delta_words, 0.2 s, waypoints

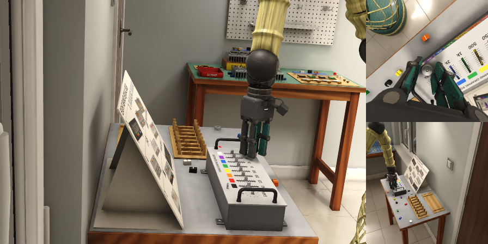R 224 435 1304, 0 100 -1, -77 0 -64, 31. Camera 517, 2 28 96, 100 -7 0

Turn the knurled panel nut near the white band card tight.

R right 0 tipaway 0
